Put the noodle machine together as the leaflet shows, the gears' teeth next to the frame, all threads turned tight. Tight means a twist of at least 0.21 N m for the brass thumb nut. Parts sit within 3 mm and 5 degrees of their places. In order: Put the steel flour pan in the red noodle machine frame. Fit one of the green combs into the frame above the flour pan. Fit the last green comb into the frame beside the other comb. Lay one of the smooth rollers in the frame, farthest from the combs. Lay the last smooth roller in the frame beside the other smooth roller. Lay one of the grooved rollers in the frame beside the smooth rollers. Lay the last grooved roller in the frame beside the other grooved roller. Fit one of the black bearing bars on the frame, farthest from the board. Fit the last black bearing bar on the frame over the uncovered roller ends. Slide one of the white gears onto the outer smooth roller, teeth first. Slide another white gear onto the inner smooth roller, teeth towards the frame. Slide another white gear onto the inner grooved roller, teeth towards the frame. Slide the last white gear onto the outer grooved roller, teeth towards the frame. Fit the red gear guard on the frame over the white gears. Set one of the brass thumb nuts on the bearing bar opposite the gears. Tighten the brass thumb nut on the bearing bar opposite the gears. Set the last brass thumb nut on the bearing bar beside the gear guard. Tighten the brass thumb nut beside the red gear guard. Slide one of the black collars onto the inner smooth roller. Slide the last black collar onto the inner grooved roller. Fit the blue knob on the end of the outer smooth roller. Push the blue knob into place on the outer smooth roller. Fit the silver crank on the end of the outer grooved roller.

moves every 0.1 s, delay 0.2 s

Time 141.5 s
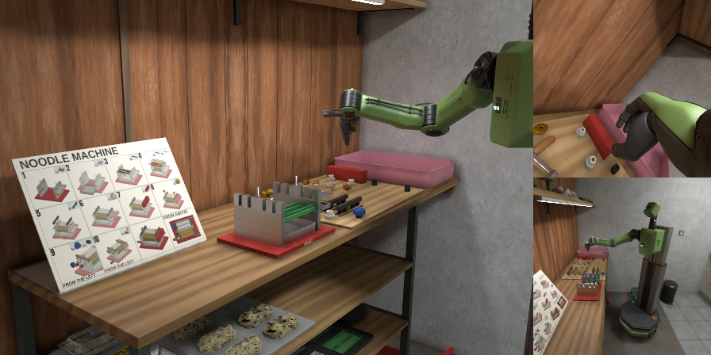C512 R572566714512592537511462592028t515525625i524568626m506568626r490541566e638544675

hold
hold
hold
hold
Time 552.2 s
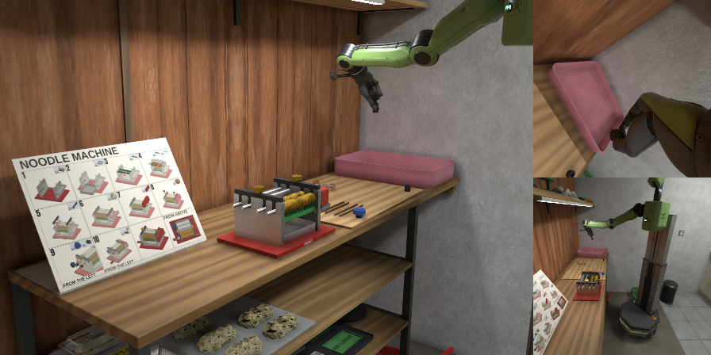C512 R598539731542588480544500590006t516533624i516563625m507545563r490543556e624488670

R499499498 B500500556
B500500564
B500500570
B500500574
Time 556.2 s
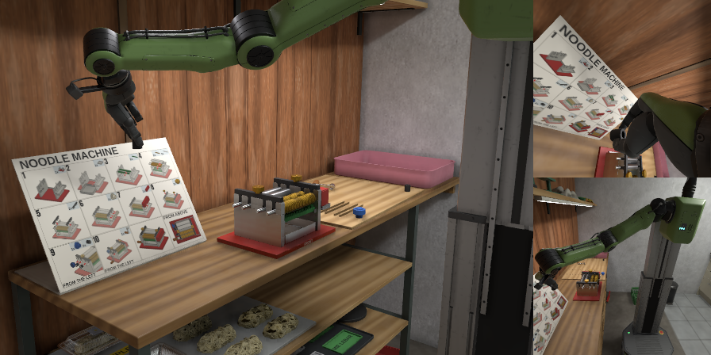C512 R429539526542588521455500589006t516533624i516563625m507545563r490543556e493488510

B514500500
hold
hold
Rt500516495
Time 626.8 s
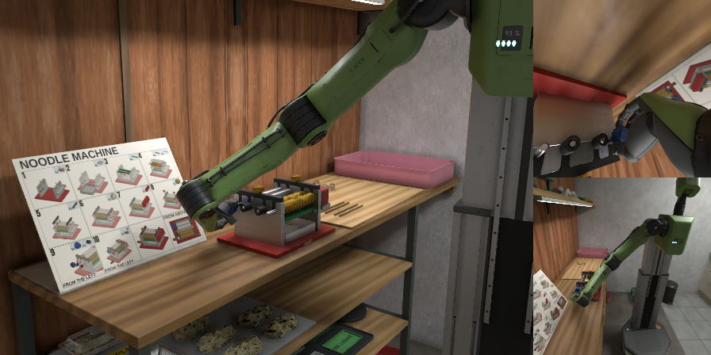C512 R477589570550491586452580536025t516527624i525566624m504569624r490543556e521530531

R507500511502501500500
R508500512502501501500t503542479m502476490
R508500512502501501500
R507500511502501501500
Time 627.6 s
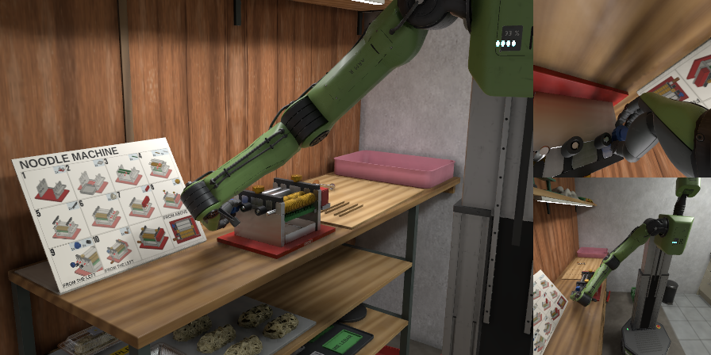C512 R479589572551490586449577538024t518528623i526565624m507569624r490543556e522530533

hold
hold
hold
hold
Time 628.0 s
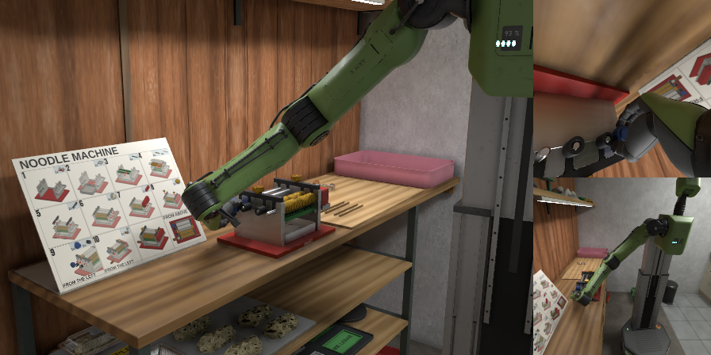C512 R479589573552490585449577540024t518528623i524566624m506569624r490543556e522530533

hold
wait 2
R502499502500500500500
hold
hold
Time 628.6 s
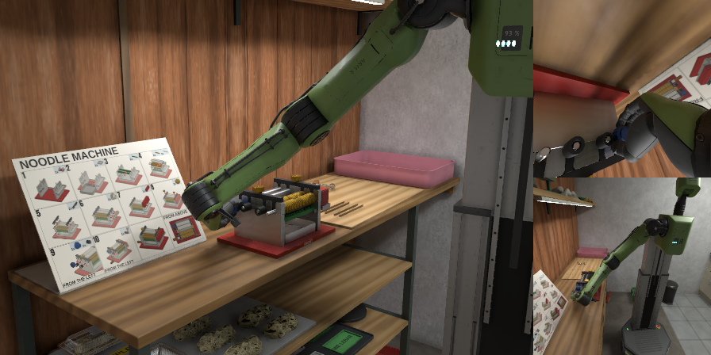C512 R480589573552490585449577540024t518528623i524566624m506569624r490543556e522530533

hold
R501499500500500500500 B500500500
hold
hold
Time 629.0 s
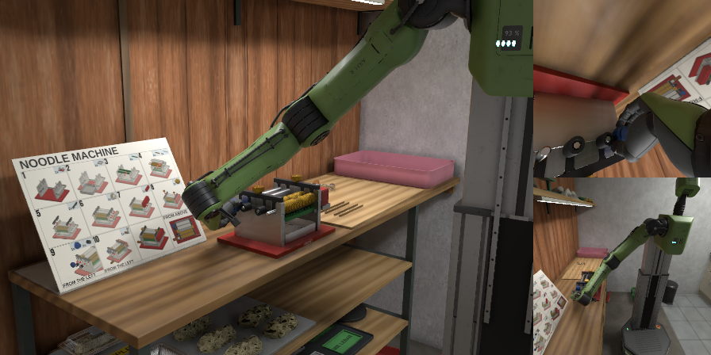C512 R479589572551491585449577539025t518528623i524566624m506570625r490543556e522530533

hold
hold
R500499500
hold
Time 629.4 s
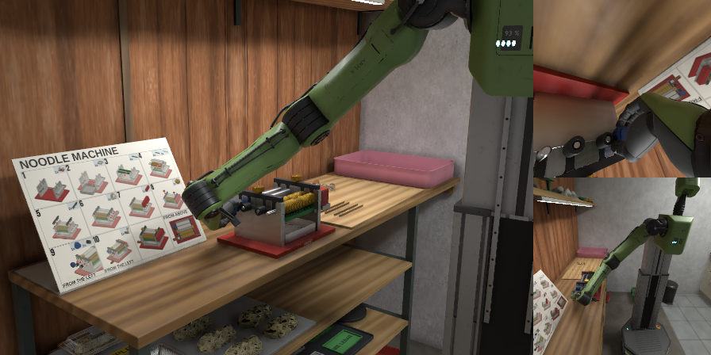C512 R479589572551491585449577539025t518528623i524566624m506570625r490543556e523530533

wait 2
Rt501528489i498487496m499485494
Rt500505499i500498499m500497499
Rt500499500i500501500m500501500
Rt500498500i500502500m501502500
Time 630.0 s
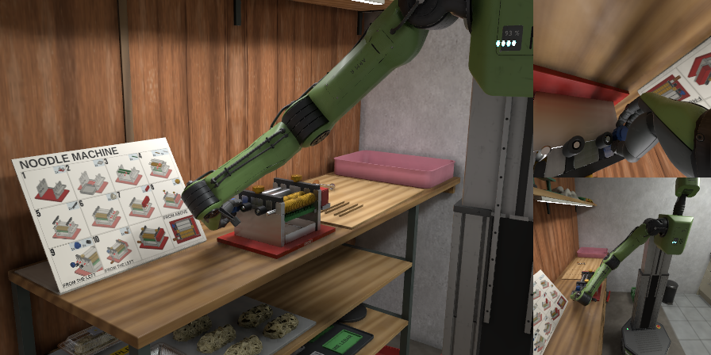C512 R479589572551491585449577539025t518528623i524566624m505570625r490543556e522530533

Rt500497500i499503500m501503500
Rt499492500i499506500m500505500r500499502
R501500500i499507501m500506500r500499505
Rt498495501i499506501m500503500r500499505
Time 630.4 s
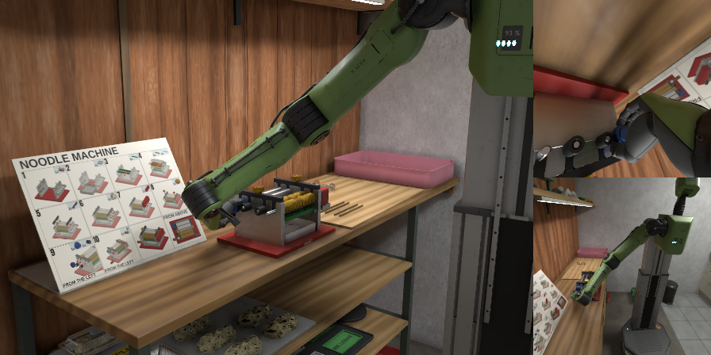C512 R479589572551491585449577539033t518525624i524571625m506574625r490543556e522530533

Ri500501501m500498500r500499506
Rr500499505
Rt499500500i500498500
hold
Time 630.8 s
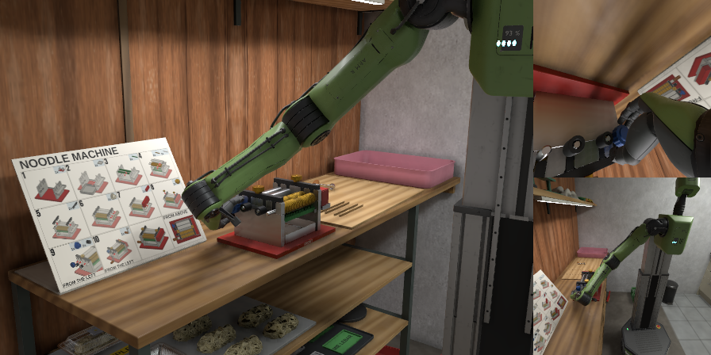C512 R479589572551491585449577539044t516518624i524576626m506576625r490541563e522530533

Rr500500501
R499500498
R496501494498500500500
R489502487495499501500
R481501477493498503500
R477499471492496504500
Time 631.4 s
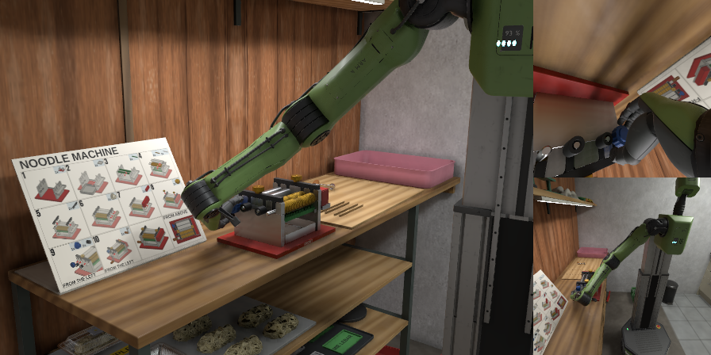C512 R479589571551492585449577538042t515518624i524575626m506575625r490541566e522530532

R475496470492495504500
R477494473492496504500
R481494477494497504500
R487496484496497503500
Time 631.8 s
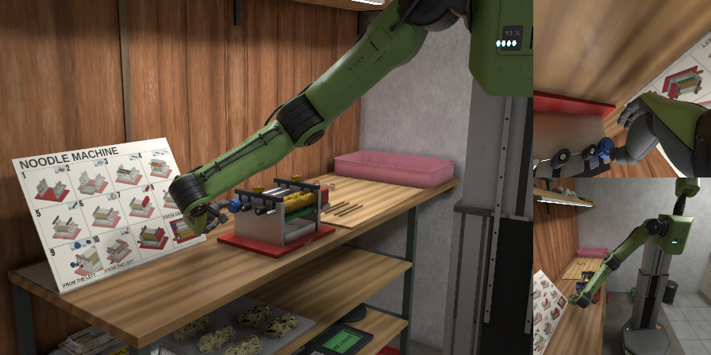C512 R470589560547504588444578527042t515518624i524575626m506575625r490541566e519529528

R493498492498498501500
hold
hold
hold
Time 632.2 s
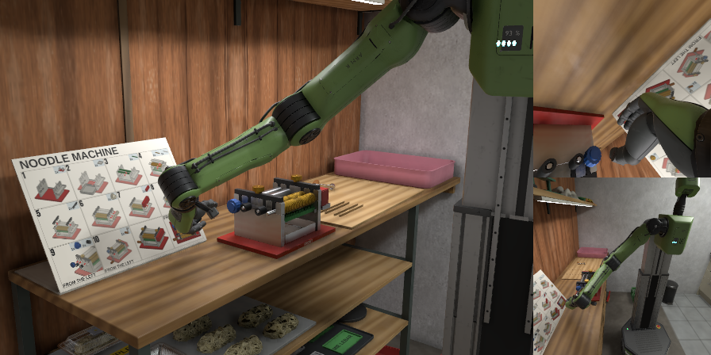C512 R464588553543512589440577519042t515518624i524575626m506575625r490541566e517528525

hold
Rt502501500i500502500
Rt523513499i501515500m500509502r500499504
Rt546534489i502536494m500526503r499503527
Rt548553472i502553481m499559490r496539552
Rt525562458i502546477m498559481r493592534
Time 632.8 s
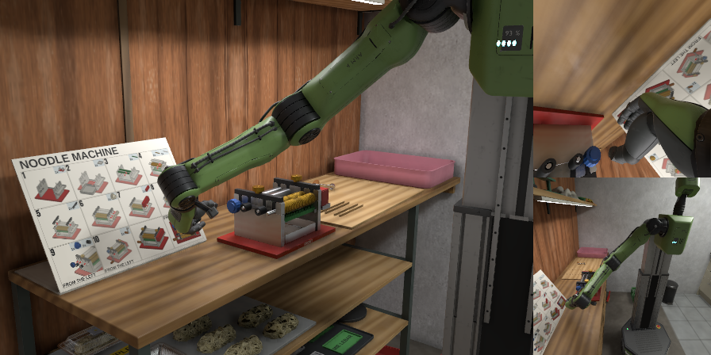C512 R464588554543512589440578519043t523521625i524580626m506578626r490540567e517528525

Rt495554460i501529479m498543476r494597500
Rt486531477m499519485r497561478
Rt490512491i499502497
Rt498497503i495483515m499487510r500499500
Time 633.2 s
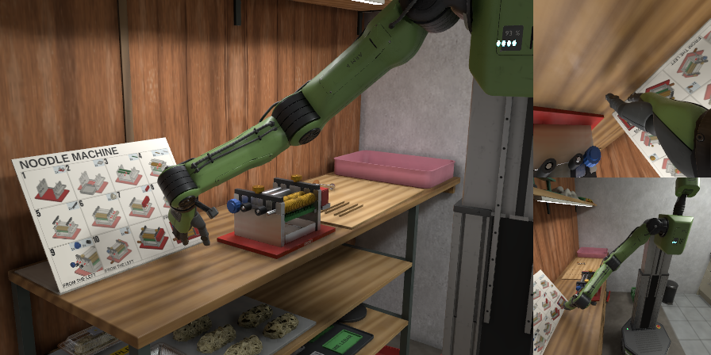C512 R464588554543512589440578519036t570590583i527638603m505644610r483624614e517528525

Rt496482511i490451528m499439521r502461520
Rt486468513i492423523m501403494r505415507
Rt474459505i496433509m503417459r506411469
Rt469460495i501457498m501459455r505444448
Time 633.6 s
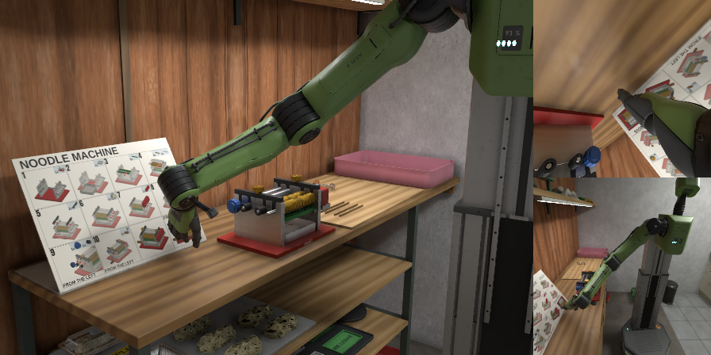C512 R464588554543512589440578519013t558596581i520621617m503626620r483631610e517528525

Rt479474494i501485497r502483466
Rt490489495i500495499m500498493
Rt497497498i500498499m501500495r500500494
R501499501501501502500t497498498i500496499
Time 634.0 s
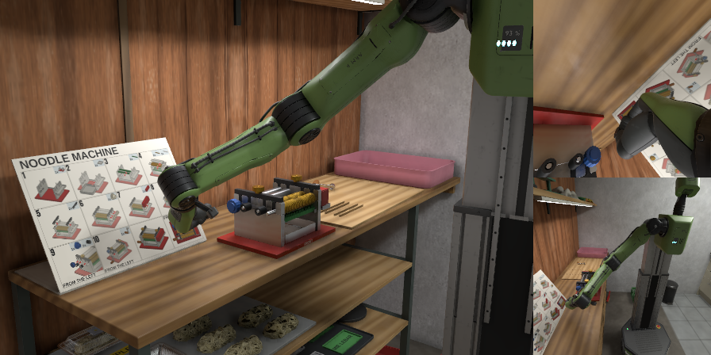C512 R464588554543512589440578519000t529552584i517553626m506544581r490541575e517528525

R502497506503501508500i500497499m500500498
R503495510504502515500
R506494512505502520500
R508493511505501521500
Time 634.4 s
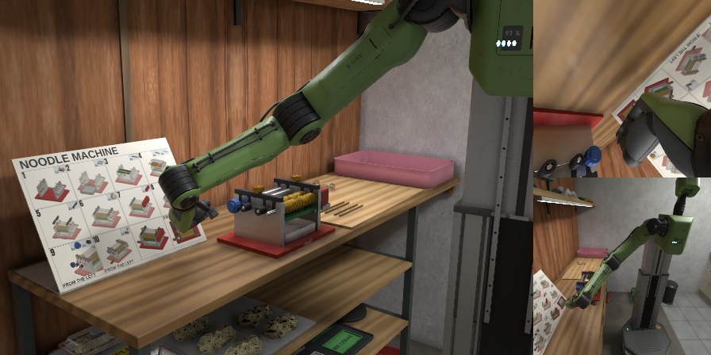C512 R464588554544512589436574521000t521545580i517549625m506544574r490540566e517528527

R509492509504500520500
R509494507502500517500
R509495504501500513500
R507497502501500509500
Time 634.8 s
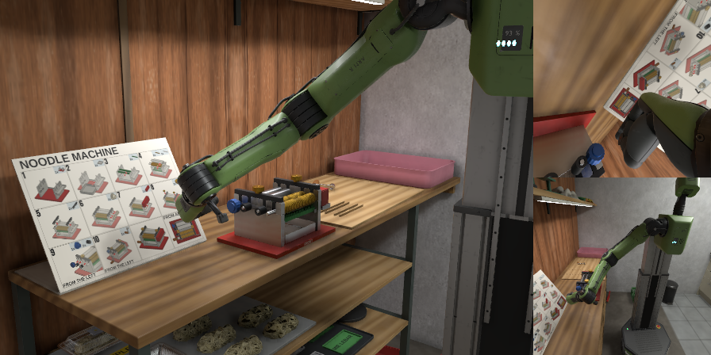C512 R467585559540519589418551526000t521544580i517546624m506543574r490540566e523526540

R504498501
hold
R500500500500500500500
hold
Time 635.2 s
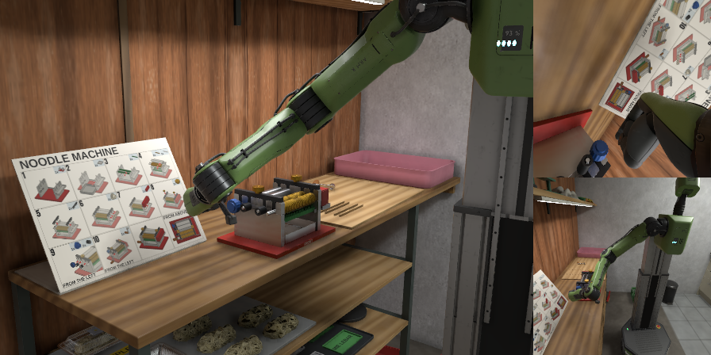C512 R469584560537524590412539526000t521544580i517546624m506543574r490540566e525525546

hold
R503504504
R507508509501501499500
R509510510
R507508508
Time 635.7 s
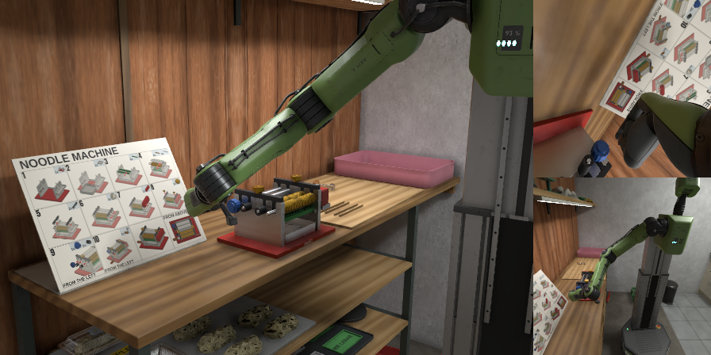C512 R470585561537523590412539526000t521544580i517546624m506543574r490540566e525525546

R504505505
hold
hold
hold
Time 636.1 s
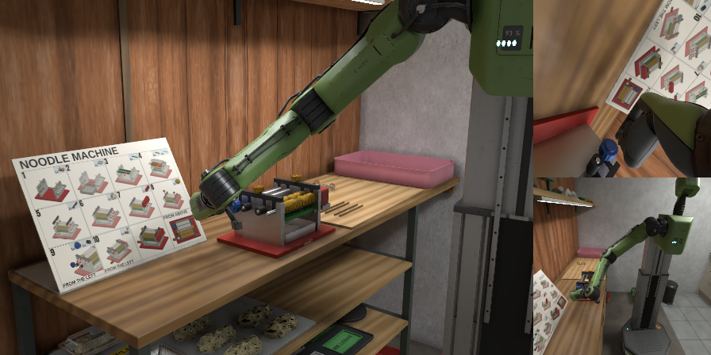C512 R472588565538523590412540527000t521544580i517546624m506543574r490540566e527525547

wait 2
R501500501
R502500502
R503500503501500501500
R503499503
R503499503
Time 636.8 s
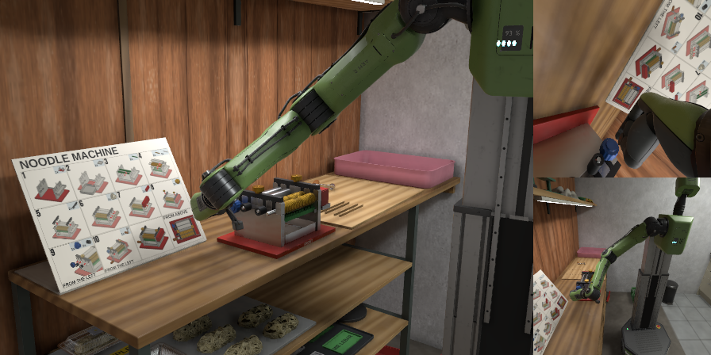C512 R473588565538522590412539527000t521544580i517546624m506543574r490540566e527525547

R503500503501501501500
R503500503
R503500503
R503500503
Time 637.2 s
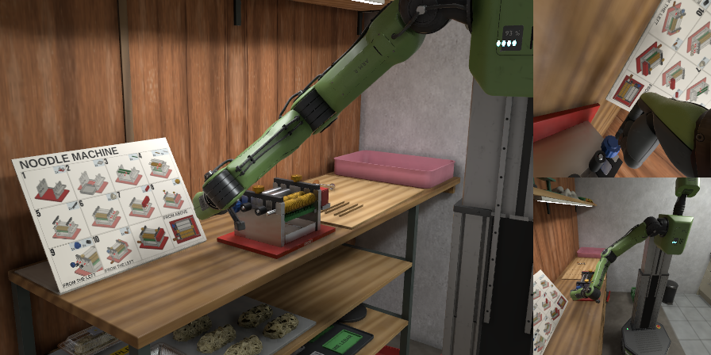C512 R474588566538522590412538529000t521544580i517546624m506543574r490540566e528525548

R502500503500500501500
R502500502
R502500502500500501500
R503500503
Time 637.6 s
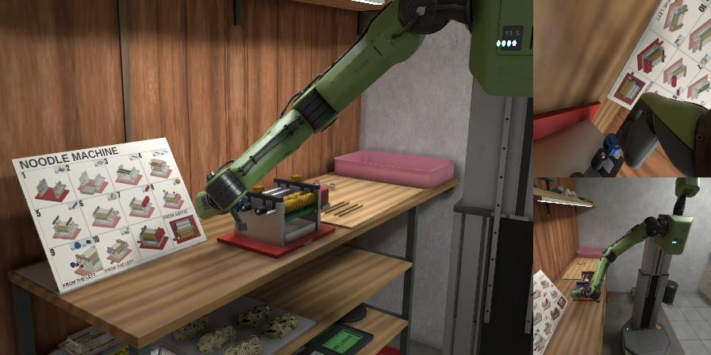C512 R475588568538522590412537529000t521544580i517546624m506543574r490540566e528525549

R503499503501500500500
R503499503
R503500503500500501500
R503500503500500501500
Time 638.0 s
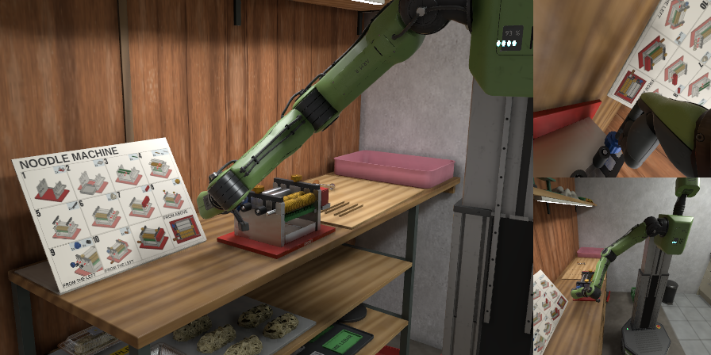C512 R476588569538521590411536529000t521544580i517546624m506543574r490540566e529524550

R503500503
R504500504501500500500i500502501
R505500506
R505500507501501501500i500502501
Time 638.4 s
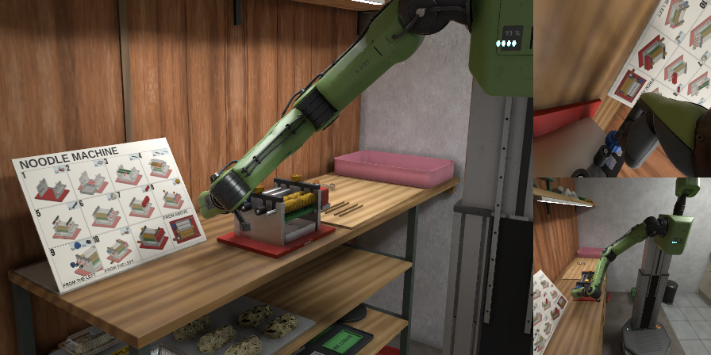C512 R476588569537521590411535529000t521544580i517546624m506543574r490540566e529524551

R506501508501501501500
R507502509
R508502510
R509502511501501500500
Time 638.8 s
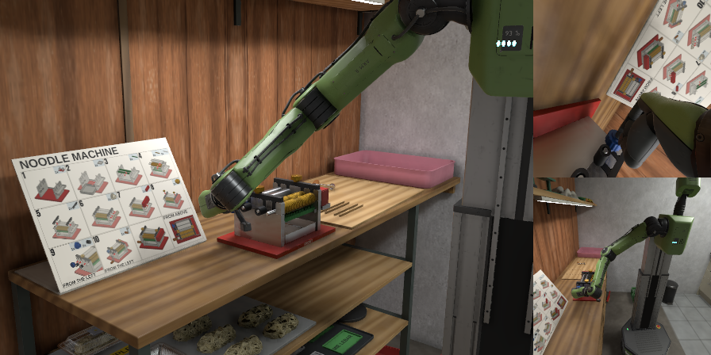C512 R477588569537521591410533529000t521545580i517548625m506543574r490540566e529523552

R509502512i499500500
hold
hold
hold
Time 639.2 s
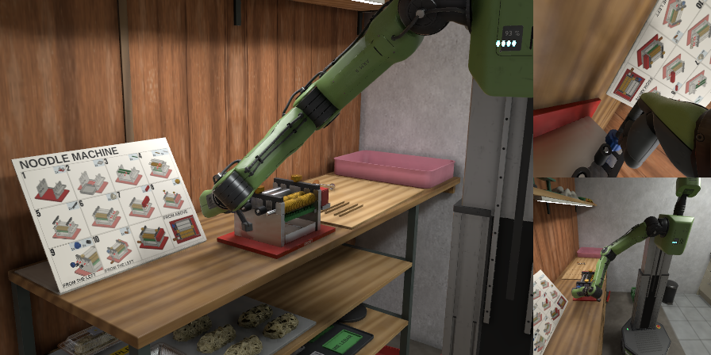C512 R477588570536521591410533528000t521545580i517549625m506543574r490540566e530523553

Ri500499500
R509503512502502499500
R509503513
R509503514
R510503514502502499500
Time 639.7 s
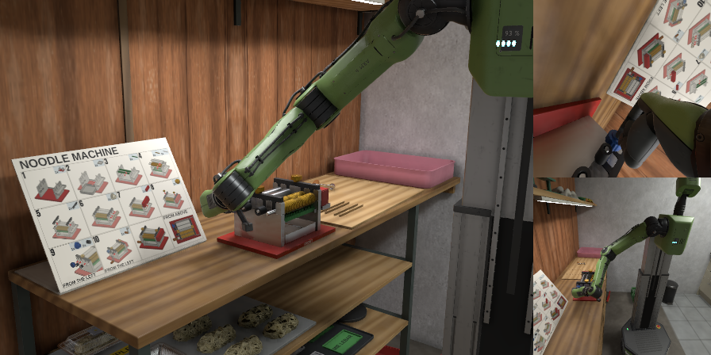C512 R477588570536521591410533529000t521545580i517549625m506543574r490540566e530523553

R511503515i500499500
hold
hold
R502503504499503499500
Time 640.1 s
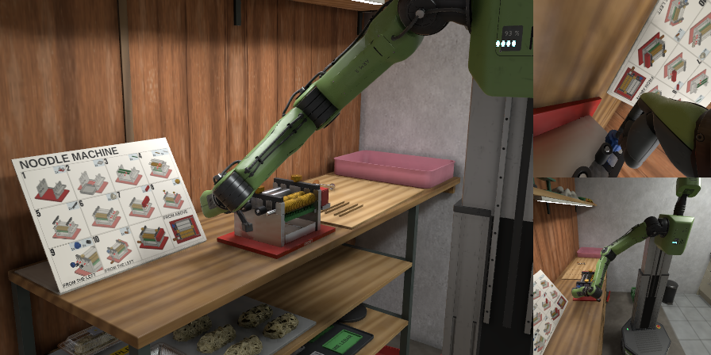C512 R477588570537521591410533529000t521545580i517548625m506543574r490540566e530523553

R493501494498503498500
R487491487
R485477481501499500500
R488464483505499501500
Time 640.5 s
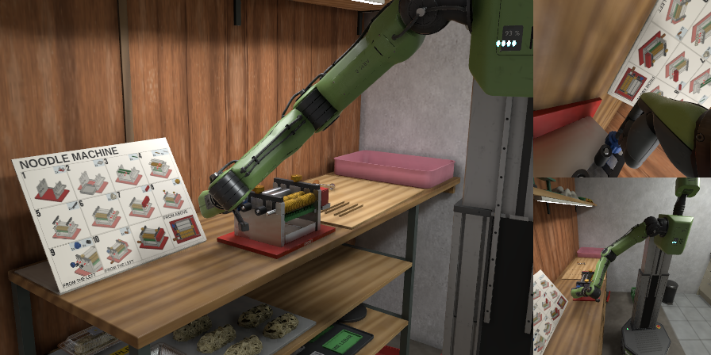C512 R476588570540522589411535531000t521545580i517547624m506543574r490540566e529524551

R493457489509500501500
R497460495509500501500
R499469498507500501500
R500483501
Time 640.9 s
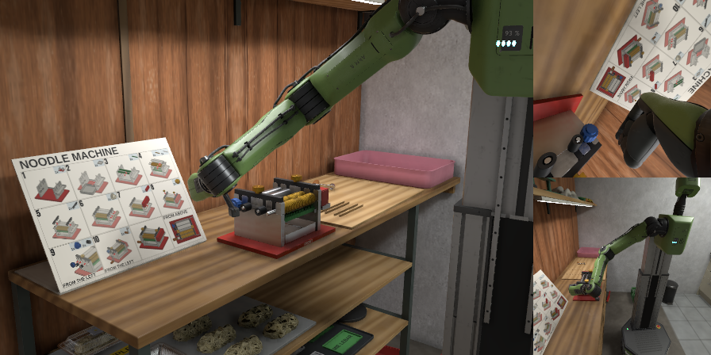C512 R471573563538515591411531532000t521545580i517547624m506543574r490540566e524520550

R500494501502501500500
hold
R500499500
hold
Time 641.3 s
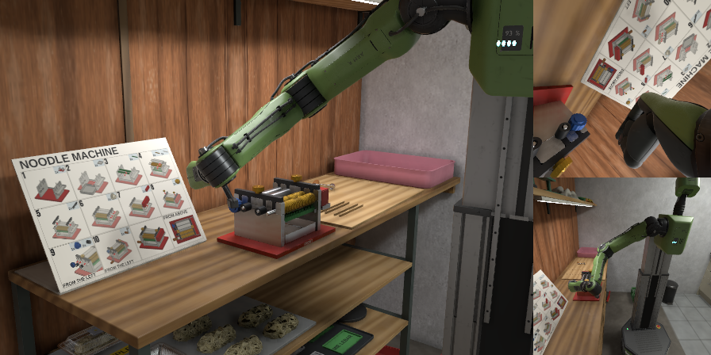C512 R471566563538510592410528534000t521545580i517547624m506543574r490540566e522517551

hold
Rt500500502i499504501
Rt500499515i498518504m500501511
Rt497483537i499537505m499513534
Rt495455541i503548501m499544547
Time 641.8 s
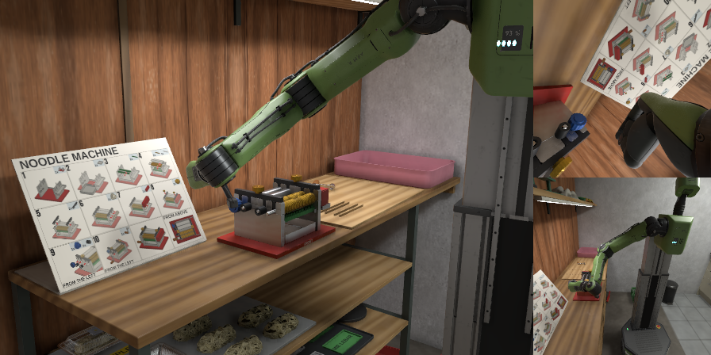C512 R471566563539510592411528535000t521544580i517547624m506543574r490540566e522517551

Rt495446524i507540496m499557535
R501500500t498465506i506525495m501545514
Rt499483498i504512497m502524501
hold
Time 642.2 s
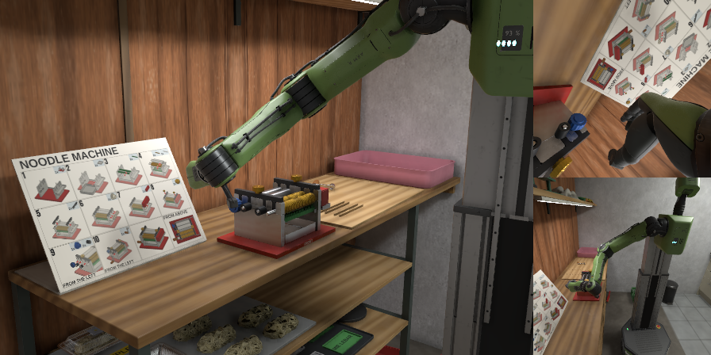C512 R471566563539510592411528534050t517515624i518589628m505571620r490540566e522517551

R500500500
Rt500501500i501499500m500499500
R492502497497498505500t500513501i500490501m500490500
R481506493492495512500t500516501i500486501m500488500
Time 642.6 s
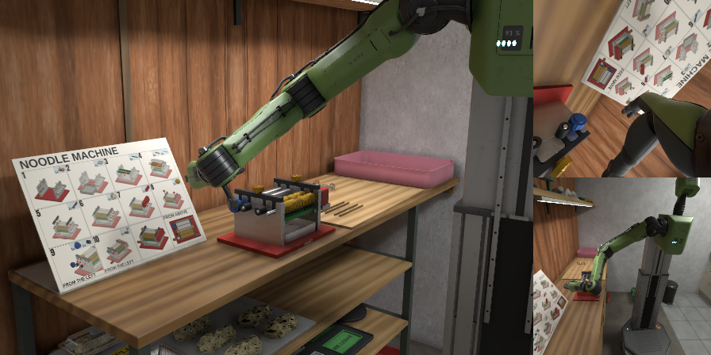C512 R471566563539510592411528534096t515488623i523605624m506606625r490540566e522517551

R468509487486493519500t500514500i500488500m500488500
R457512481480491525500t500513500i500489500m500488500
R448511471474490529500t500515500i500489500m500488500
R442508462467489532500t500515500i500488500m500488500
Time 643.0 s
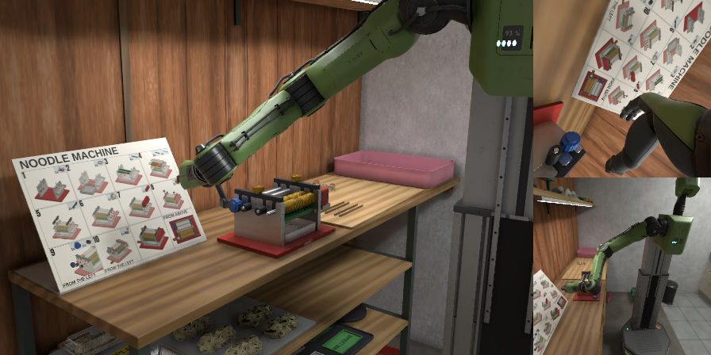C512 R466568561533521592406521528077t515502624i523593626m506596625r490540566e521516551

R440503453462489533500t500506500i500489500m500488500
R442497447458490531500t500502500i500495500m500489500
R447489441456490528500t500501500i500495500m500495500
R452482438453490524500t500502500m500497500
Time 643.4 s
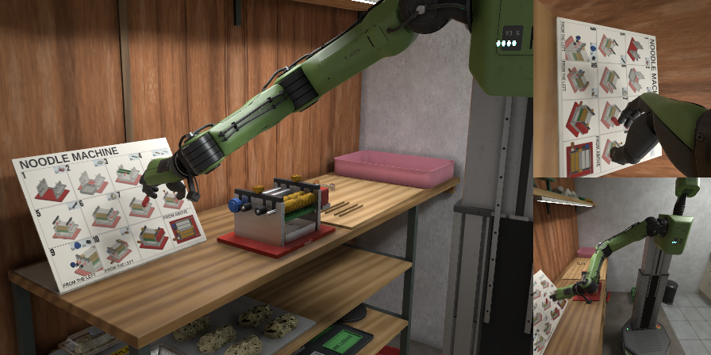C512 R442574548502564577402487513045t515519624i524578626m506580625r490540566e517512550

R460474435451489520500t500503499m500497499
R468467434450489515500t501516496i499491498m500490497r500500498
R477462438452488510500t500504499i500497499m500498499r501500500
R485461444455488505500t501511498i500494499m500496499r500500498
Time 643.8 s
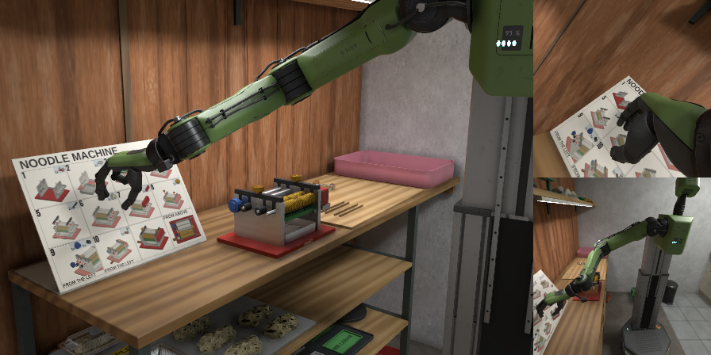C512 R419570521464591522410460519036t515521624i524572626m506572625r490540566e514508548

R491462452461489502500t499492502i501505501m500505502r500500501
R495466460467490499500
R499472469474492498500
R501478477480493498500
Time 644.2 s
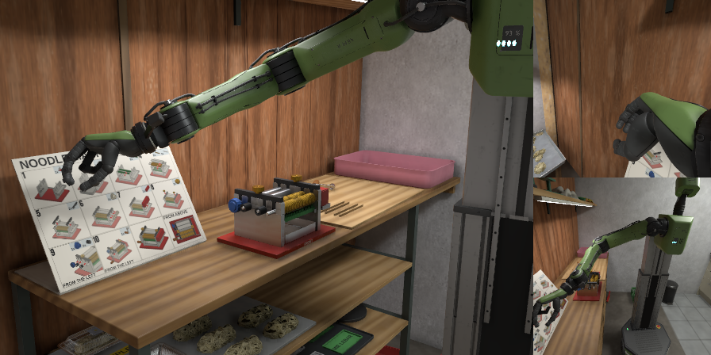C512 R410555493455578456411466530020t516531622i523566624m506566624r490540565e511503548

R501485486488495498500
R501493494495498499500
R500499499
R500501500500500500500
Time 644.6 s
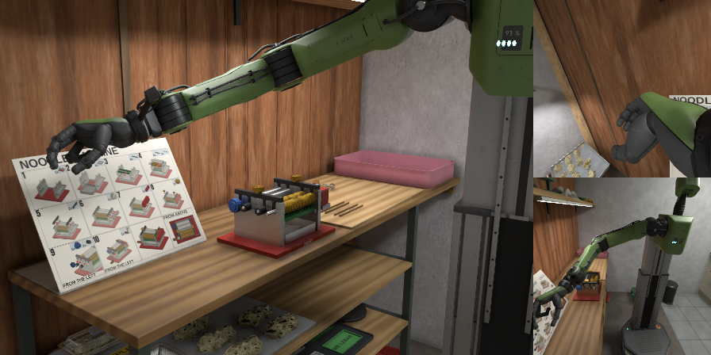C512 R410542480464557426407479530034t515522624i524571625m506571625r490540566e509501547

R500500499
B495500501
B484500507
B468500515
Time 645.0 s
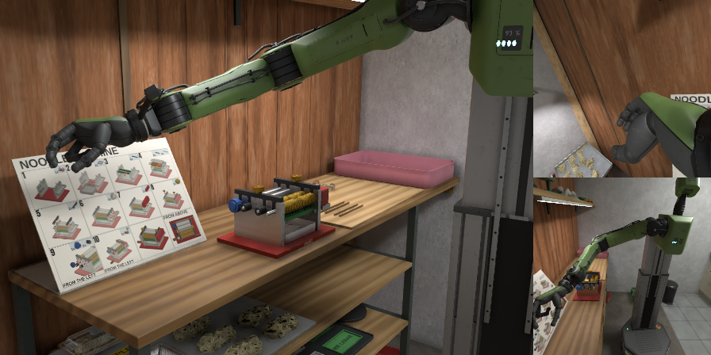C512 R410542480464556426407480530034t515522624i524571625m506571625r490540566e509501547

R503498503 B455499522
B445499526
B441498528
R500500499 B443499527
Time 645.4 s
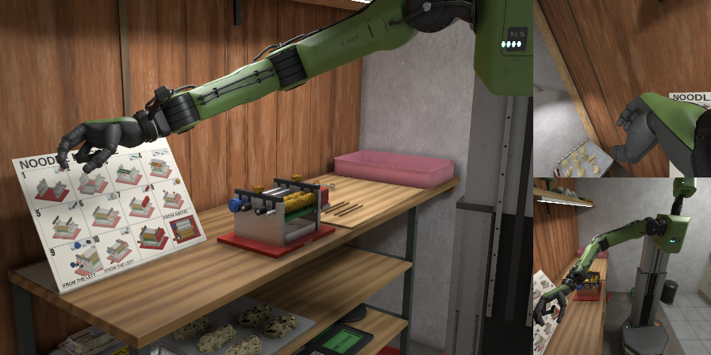C512 R417543481467557425406480526034t515522624i524571625m506571625r490540566e514501553

B450499523
B461499518
R498500499 B476499513
B490500502
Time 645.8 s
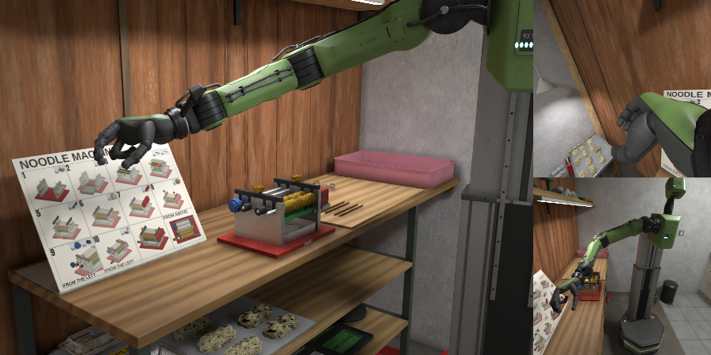C512 R432542486472556422404479519034t515522624i524571625m506571625r490540566e522502564

R498502497 B496500491
B494500479
B488500467
R501498505 B482500455
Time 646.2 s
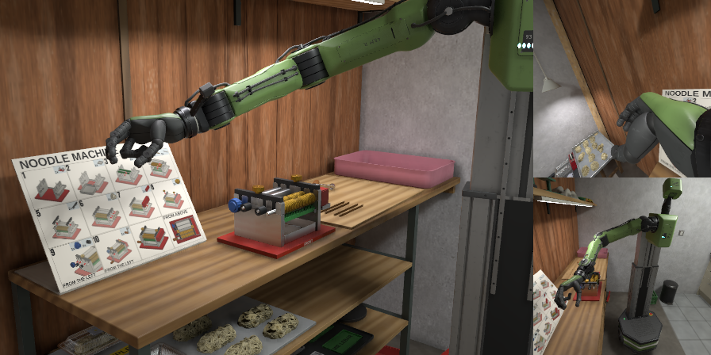C512 R435542488474556422404479517034t515522624i524571625m506571625r490540566e525501569

B478501445
R501498503 B474501436
B471502429
B470502424
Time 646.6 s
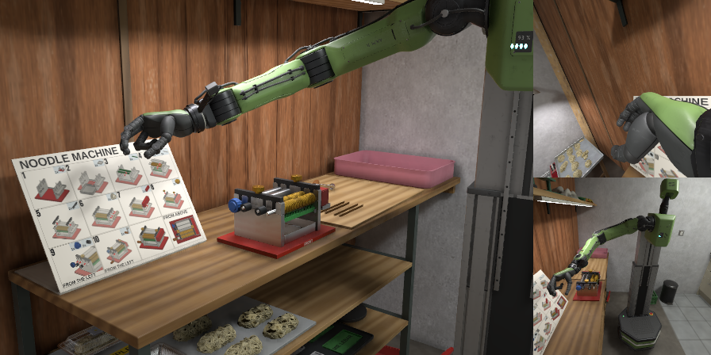C512 R434542514466557425406480527034t515522624i524571625m506571625r490540566e533501588

R501500502 B469502421
B468502421
B468502421
B470502423
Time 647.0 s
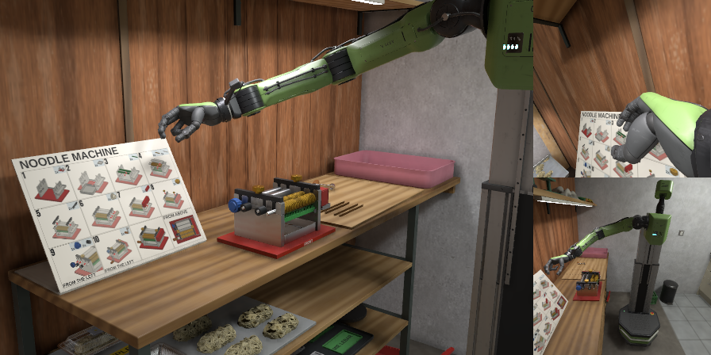C512 R443542577450557435415480548034t515522624i524571625m506571625r490540566e555501621

B472502429
R500499498 B475502437
B478502446
B483501457
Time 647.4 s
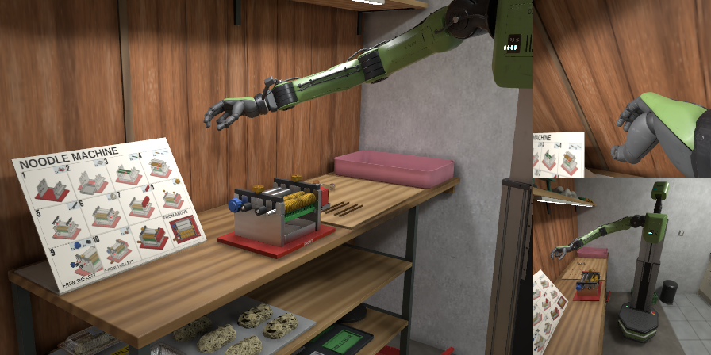C512 R465542631436556448428480566034t515522624i524571625m506571625r490540566e584501649

R499500498 B487501469
R498501497 B492501481
R498501497
R498500497
